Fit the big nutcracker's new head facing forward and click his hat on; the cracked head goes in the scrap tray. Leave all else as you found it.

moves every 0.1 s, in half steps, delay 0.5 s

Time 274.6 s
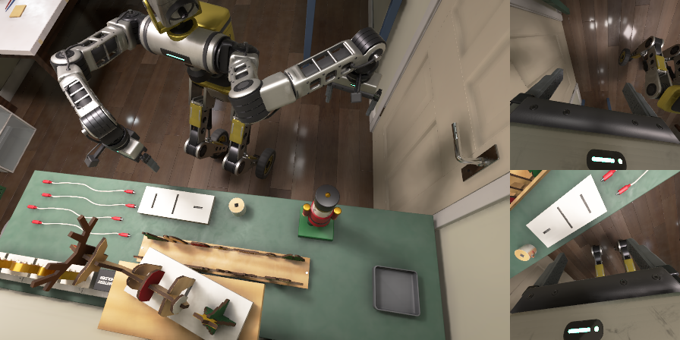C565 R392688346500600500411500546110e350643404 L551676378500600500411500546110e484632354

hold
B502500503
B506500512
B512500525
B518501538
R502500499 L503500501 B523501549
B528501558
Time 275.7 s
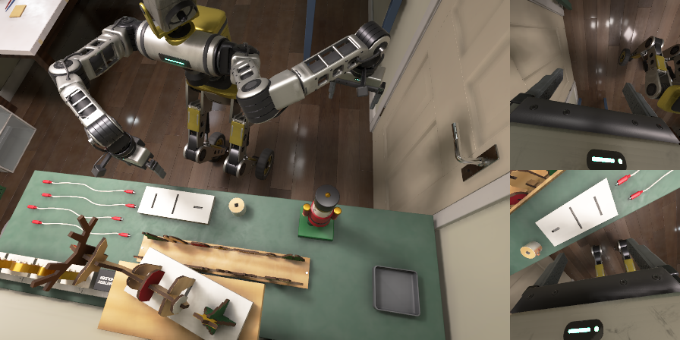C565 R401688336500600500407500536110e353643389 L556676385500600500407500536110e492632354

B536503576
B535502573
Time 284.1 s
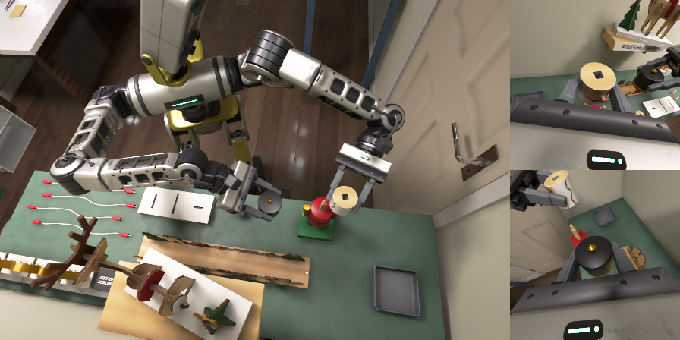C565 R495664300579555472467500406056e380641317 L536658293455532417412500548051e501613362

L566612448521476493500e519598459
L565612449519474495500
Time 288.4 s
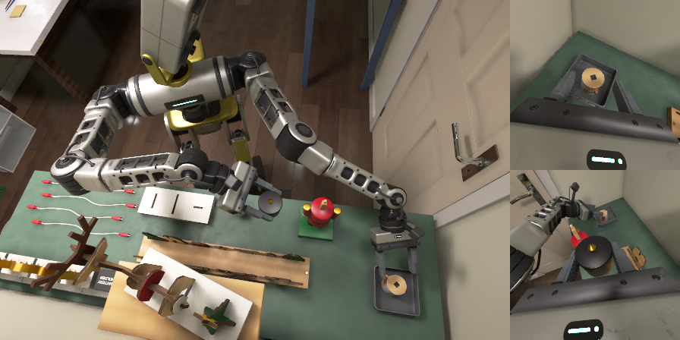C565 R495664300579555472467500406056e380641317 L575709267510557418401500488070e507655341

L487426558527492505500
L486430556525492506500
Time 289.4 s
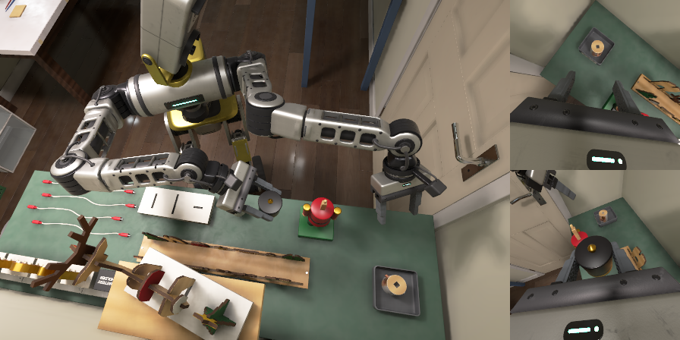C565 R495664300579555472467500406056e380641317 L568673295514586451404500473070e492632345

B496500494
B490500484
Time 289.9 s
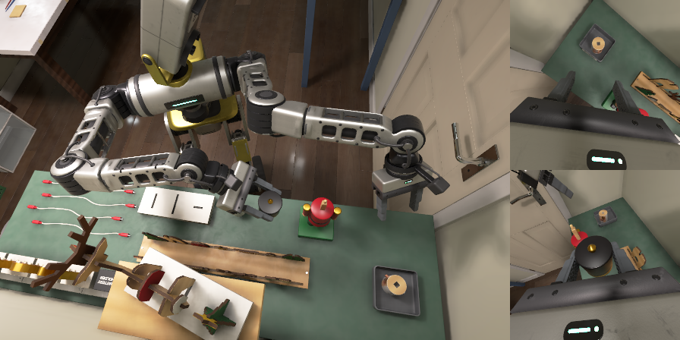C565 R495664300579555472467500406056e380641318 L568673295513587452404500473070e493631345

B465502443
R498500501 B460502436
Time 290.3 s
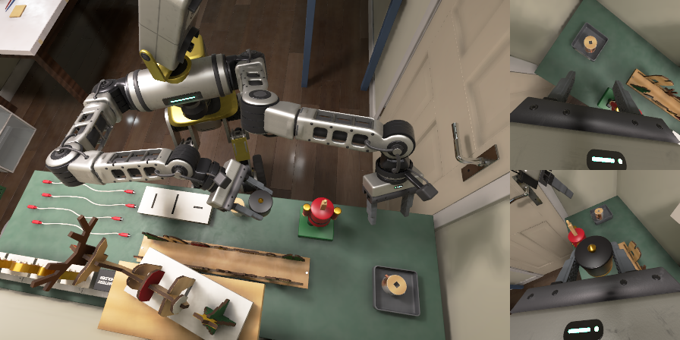C565 R486664301576555467460500408056e372641328 L557673291509587451402500481070e486631347

R499498503 L500500500 B453503422
B452504421
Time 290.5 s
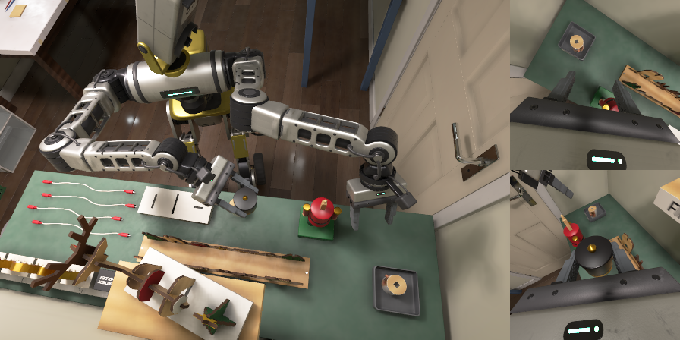C565 R475664304573555460452500412056e364641340 L545673288505587451401500489070e479631349

L500500500 B452504422
B453503424
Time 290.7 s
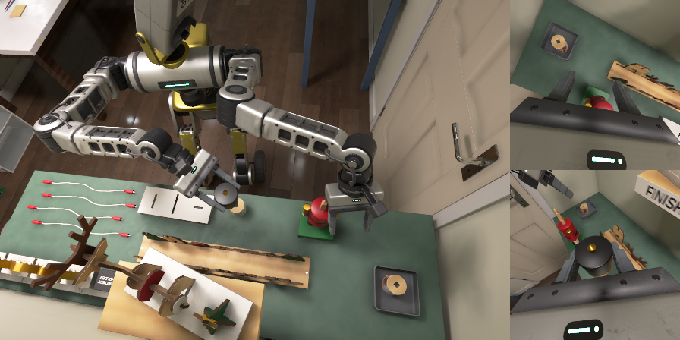C565 R461664308569555453443500418056e355641356 L530673285500587450400500500070e471631353

B456503429
B460503435
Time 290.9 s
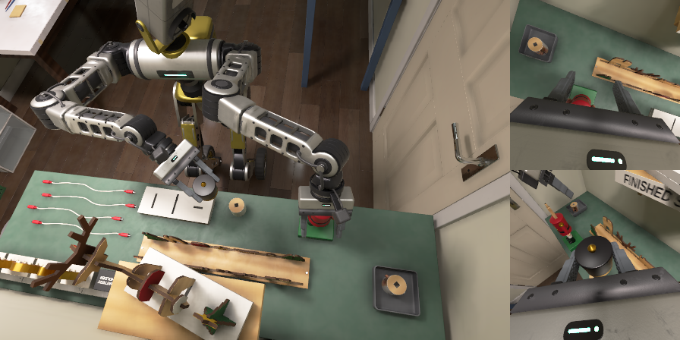C565 R447664315563555445434500425056e347641374 L513673283494587451401500511070e462631358

B465502442
R501502497 B470501450
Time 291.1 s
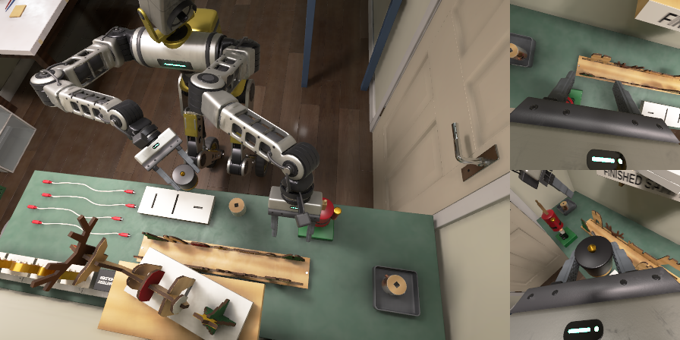C565 R434664323556555438426500433056e342641394 L495673284488587452403500523070e454631364

R501502497 L502500499 B476501460
B482501471
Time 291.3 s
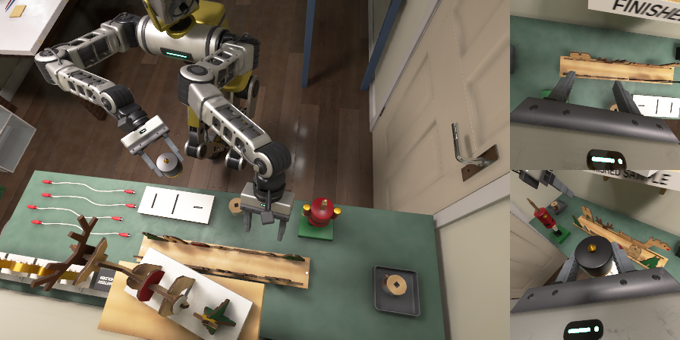C565 R423664333549555432419500442056e339641413 L479673287483587453406500534070e447631371

L504502499500500500500 B489500482
R501500497
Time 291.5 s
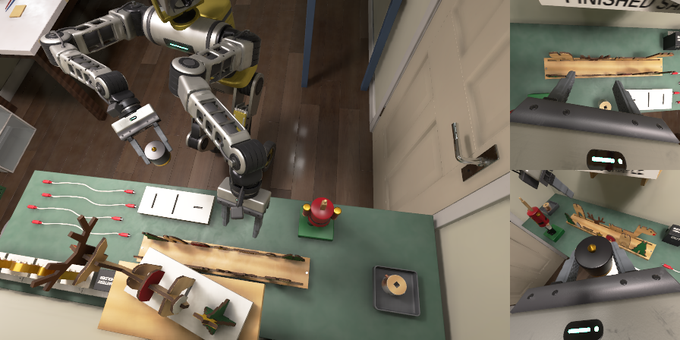C565 R415664341542555428414500449056e338641429 L467673290479587455409500542070e442631377

L502500499
hold
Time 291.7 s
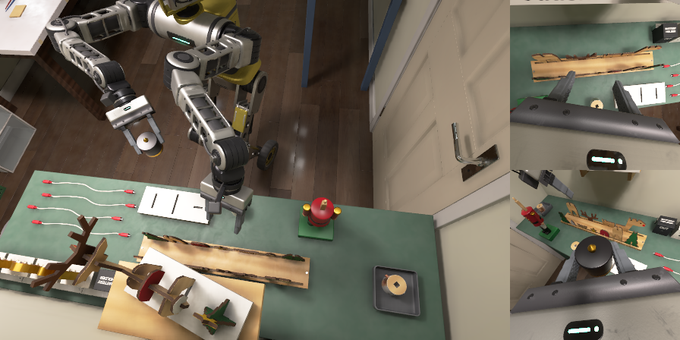C565 R409664347538555425411500455056e339641440 L458672294476587456412500548070e439631381

L502500499
hold
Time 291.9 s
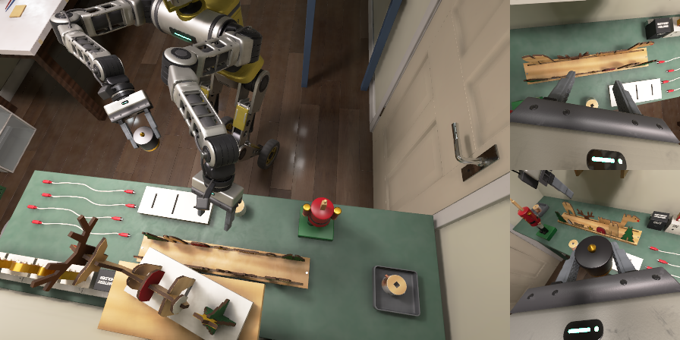C565 R407664350535555424409500458056e339641445 L455673295475587457414500550070e438631384

hold
hold
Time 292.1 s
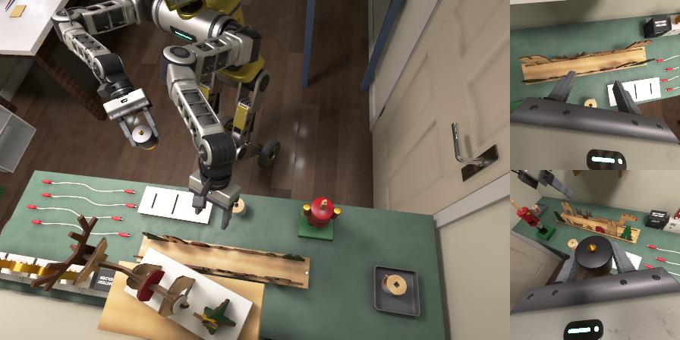C565 R407664350535555424409500458056e340641445 L454673295475587457414500551070e437631384

L504508505500504500500
L507522514502508499500
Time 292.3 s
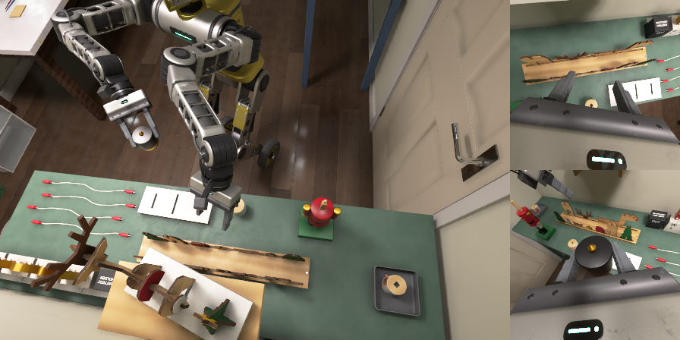C565 R407664350535555424409500458056e340641445 L455673295475587457414500550070e438631383

L515550531504518499500
L523574545503528497500
L526588554502532499500
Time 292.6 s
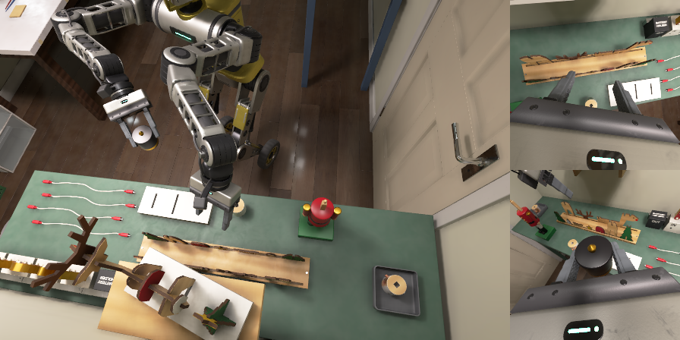C565 R407664350535555424409500458056e340641445 L455673295475587457414500550070e438631383

L526590559498532501506
L522590562494530506500
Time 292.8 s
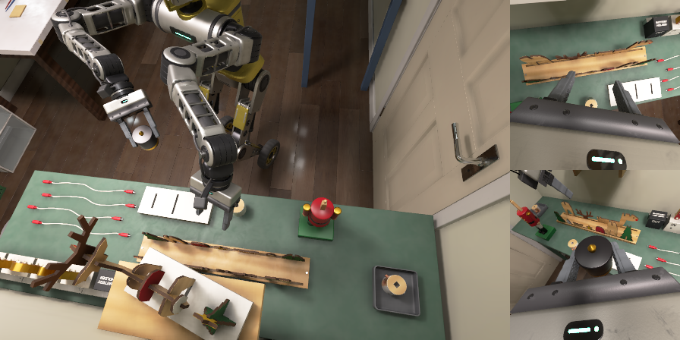C565 R407664350535555424409500458056e340641445 L455674296474587458415500552070e437631384

L518588562491526510500
L517582553488514513500
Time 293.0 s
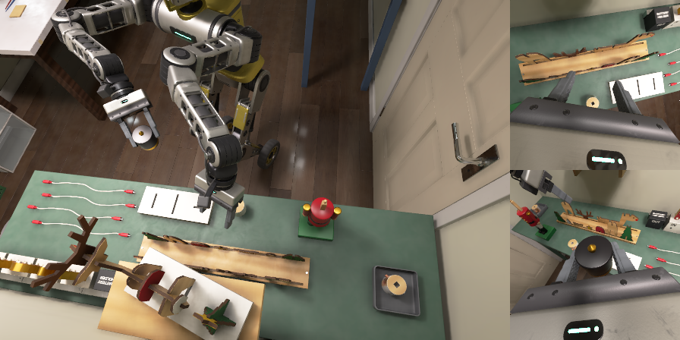C565 R407664350535555424409500458056e340641445 L457680300472588461419500559070e437632384

L516572543488500515500
L512550528493494509500
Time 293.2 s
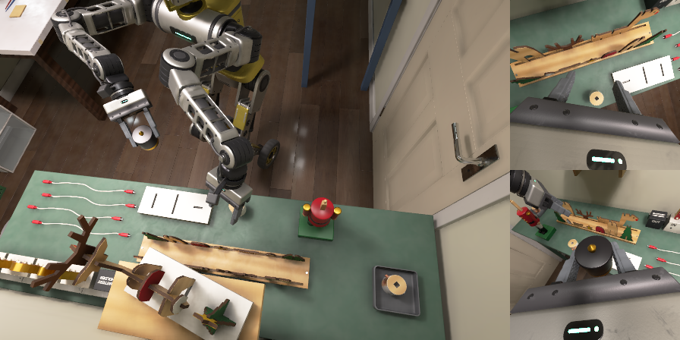C565 R407664350535555424409500458056e340641445 L460690306467588465427500568072e436634383

L507526512496496506500
L501510504499498503500
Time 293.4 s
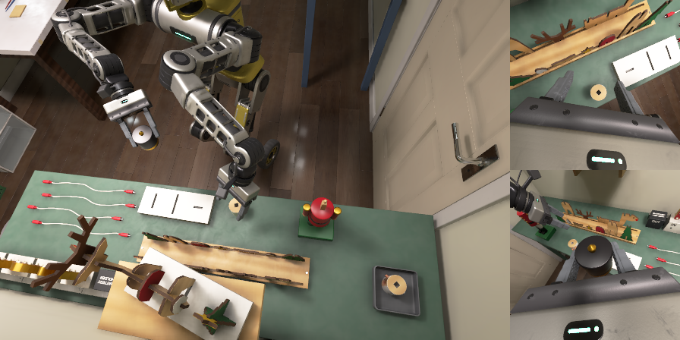C565 R407664350535555424409500458056e340641445 L462700312461585466434500575076e437635382

hold
hold
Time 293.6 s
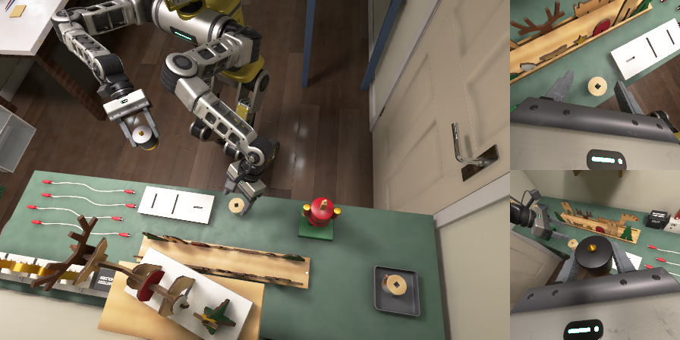C565 R407664350535555424409500458056e340641445 L464708318455581463437500578076e438636381

L502502506497498503500
L504504511494492506500
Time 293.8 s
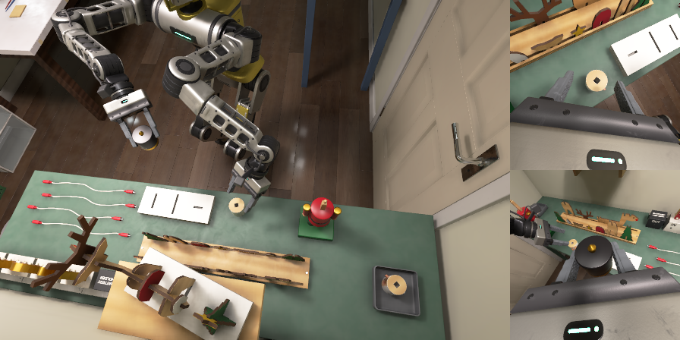C565 R407664350535555424409500458056e340641445 L465713320453579460435500576076e438637380

L509510524486484514500
L512516532478478521500
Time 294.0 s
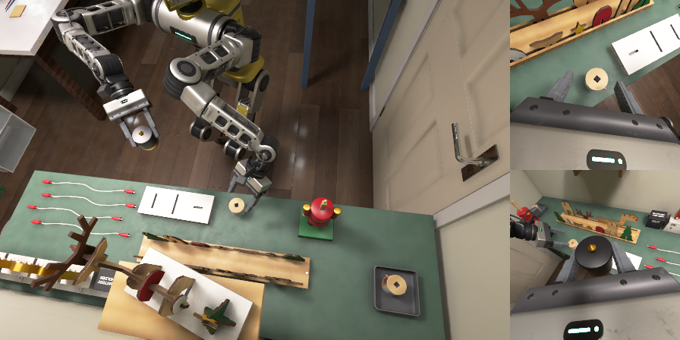C565 R407664350535555424409500458056e340641445 L465713320453578460435500576076e438638380

L503530520476478521500
L491544499481482518500
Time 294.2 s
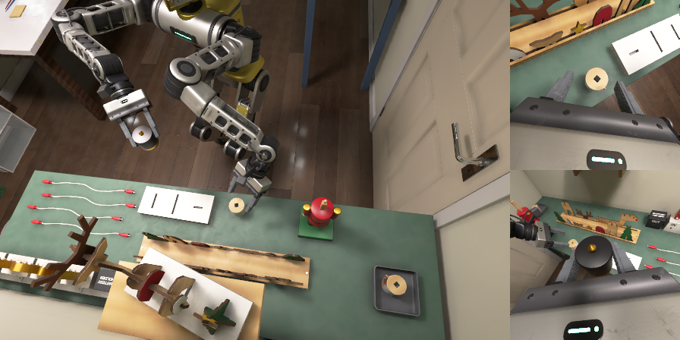C565 R407664350535555424409500458056e340641445 L465713321453578459435500576076e438637380

L480548480489490510500
L474540469
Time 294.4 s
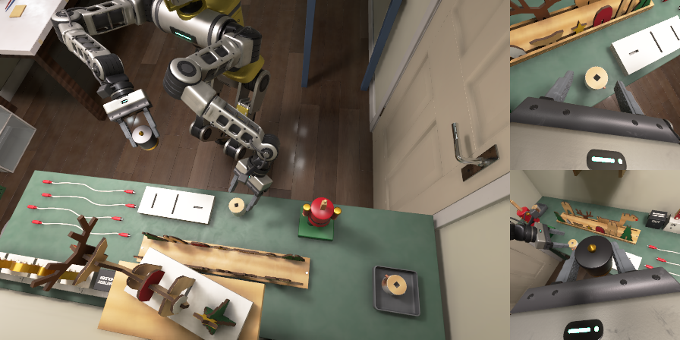C565 R407664350535555424409500458056e340641445 L466714322452575455432500573076e439637380

L474528469
L479518476
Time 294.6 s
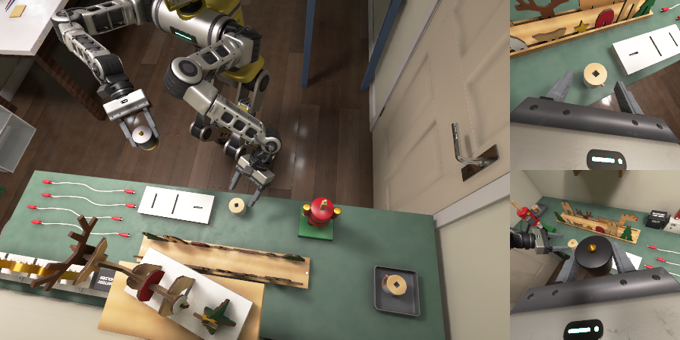C565 R407664350535555424409500458056e340641445 L467716326451567444425500566076e441638378

L488510485502498499500
L493504492500498500460
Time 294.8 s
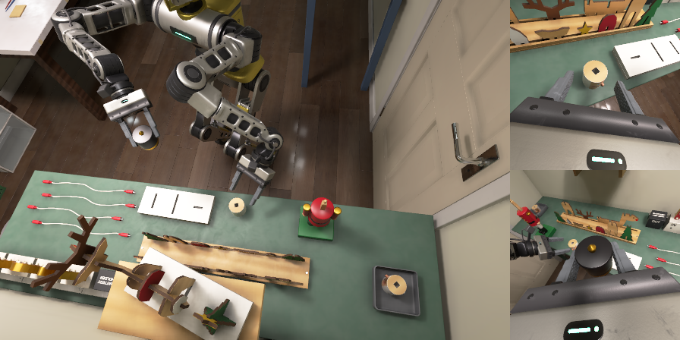C565 R407664350535555424409500458056e340641445 L465722325450560437422500562076e442641376

L497502497500500500500
hold
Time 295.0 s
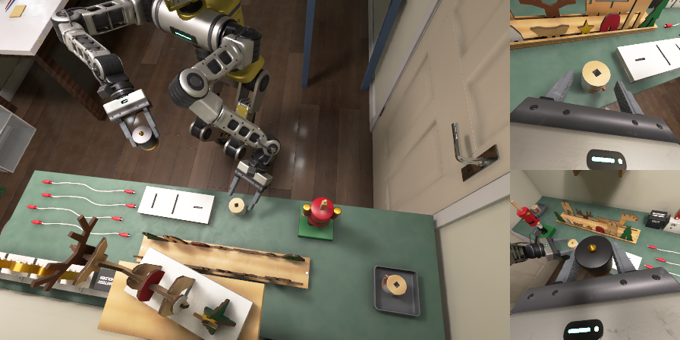C565 R407664350535555424409500458056e340641445 L462725321450559436421500562076e441644375

hold
hold
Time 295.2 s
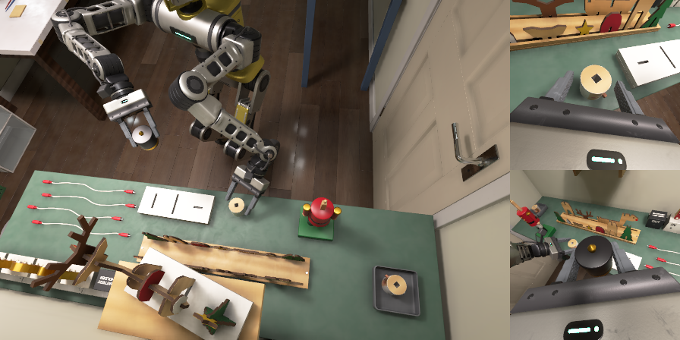C565 R407664350535555424409500458056e340641445 L460727319450559437421500562076e440645375

hold
L500496500
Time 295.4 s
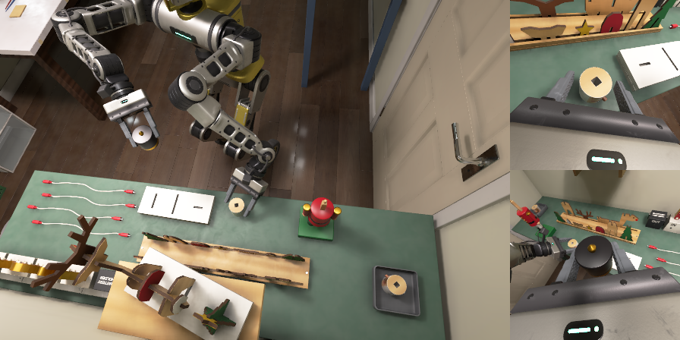C565 R407664350535555424409500458056e340641445 L460727318451559436421500561051e440645375

L499490498500500500500
L494472496496500501500
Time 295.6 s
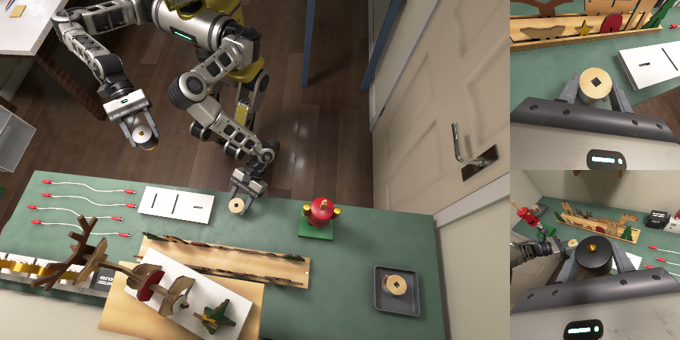C565 R407664350535555424409500458056e340641445 L460727318451559436421500561050e440645375

L489454500496504501500
L482444521505520496500
L478440546511536490500
L479442559514542486500
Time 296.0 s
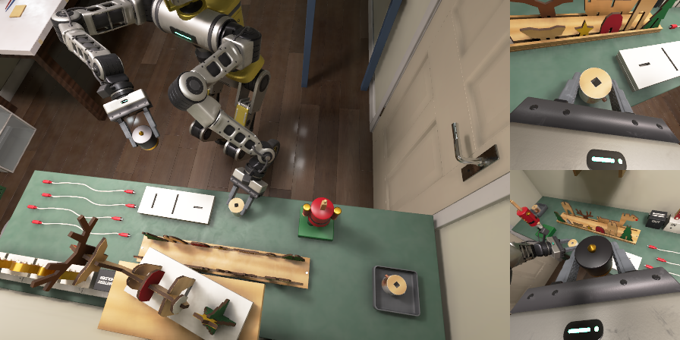C565 R407664350535555424409500458056e340641445 L460727318451560437421500561050e440644376

L485448559514538484500
L490462542510528488500
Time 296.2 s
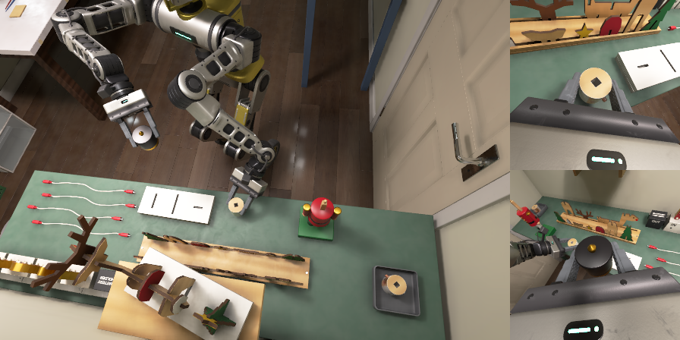C565 R407664350535555424409500458056e340641445 L459724318450558436421500562050e439641377

L494478524506518494500
L497492510
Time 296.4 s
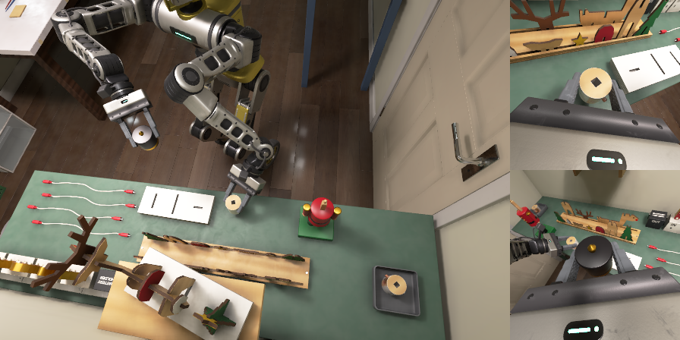C565 R407664350535555424409500458056e340641445 L457717321446561442427500569050e438636381

hold
hold
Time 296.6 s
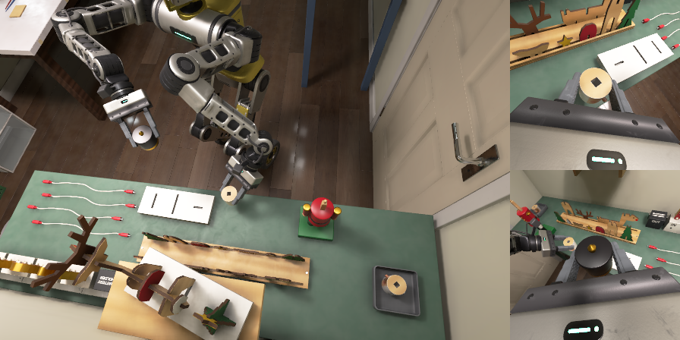C565 R407664350535555424409500458056e340641445 L455711327442567454439500579050e436632384

B501500503
B504500510
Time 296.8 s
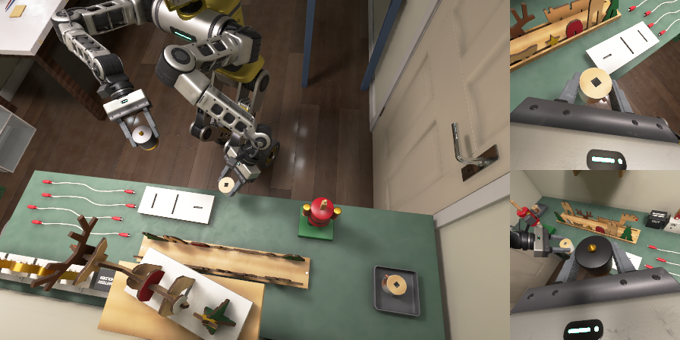C565 R407664350535555424409500458056e340641445 L454708331441571462446500584050e435631386

L500500500 B507500520
B511500531
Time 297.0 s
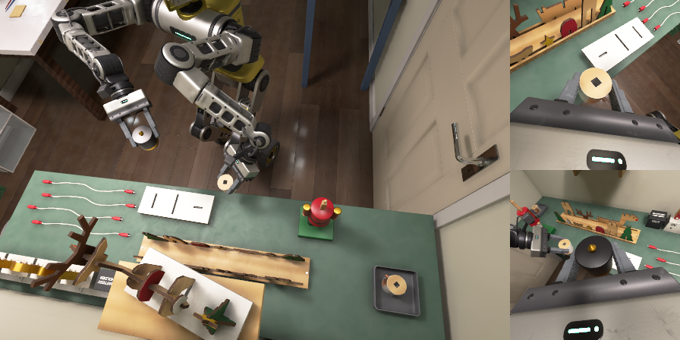C565 R407664350535555424409500458056e340641445 L454707332440571463447500585050e435631386

R502500499 L502500499 B515501541
B518501550
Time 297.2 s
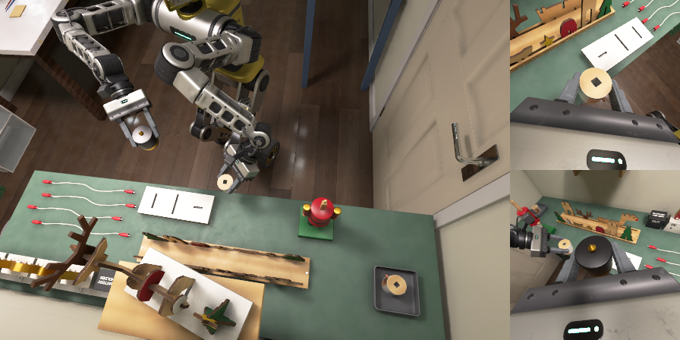C565 R407664350535555424409500458056e340641444 L454707332440571463447500585050e435631386

B521501558
R502500499 L503500501 B523501566
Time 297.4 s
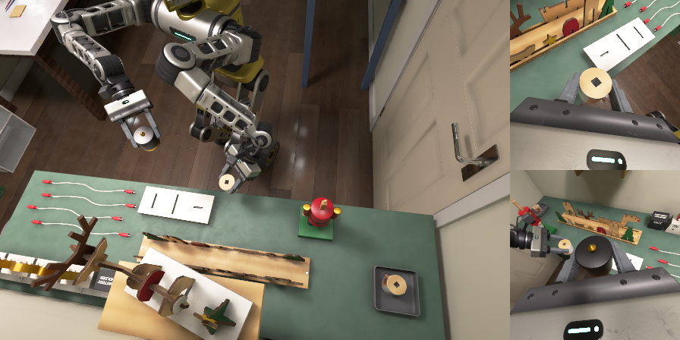C565 R410664348537555425411500455056e340641441 L457707331441571461445500583050e437631385

R502500499 B525502571
B526502575
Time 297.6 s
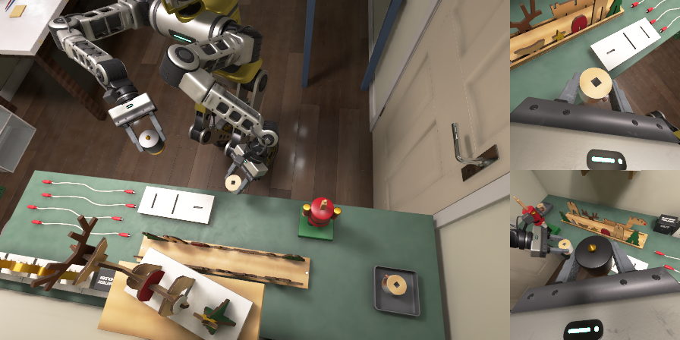C565 R416664344542555428413500450056e341641432 L465707330444571458440500580050e441631382

B527502578
B528502580
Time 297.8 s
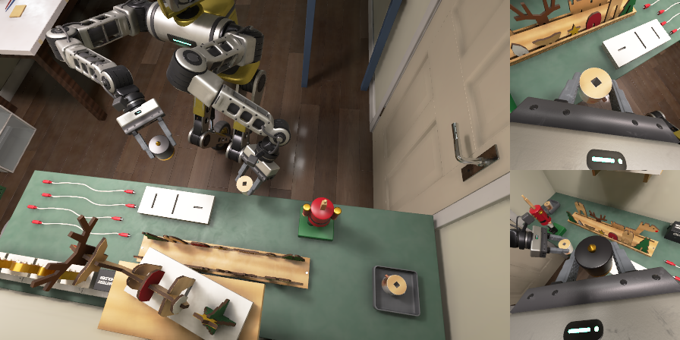C565 R426664339548555432418500443056e343641420 L475707329448571453433500575050e447631379

B528502580
B527502578
